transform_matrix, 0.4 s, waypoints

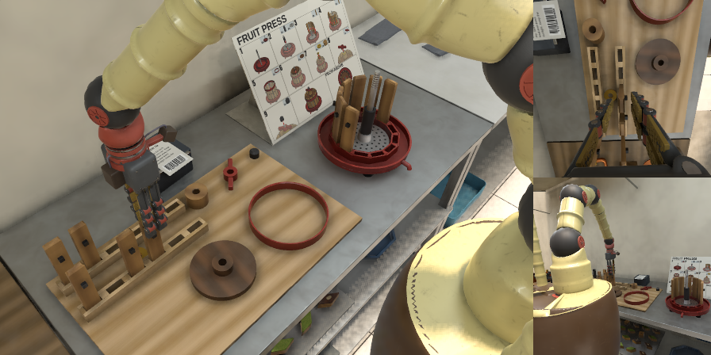R 579 330 163, -1 -1 -100, -99 -16 1, 36. Base. Camera -13 509 884, 54 -43 -72, -61 -79 1
matrix: 0.159 -0.987 -0.012 0.579 -0.987 -0.159 -0.006 0.330 0.004 0.013 -1.000 0.163; gripper: 0.036
base: 0.000 0.000 0.000

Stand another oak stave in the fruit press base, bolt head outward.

matrix: 0.156 -0.988 -0.005 0.579 -0.988 -0.156 0.003 0.329 -0.004 0.004 -1.000 0.153; gripper: 0.008
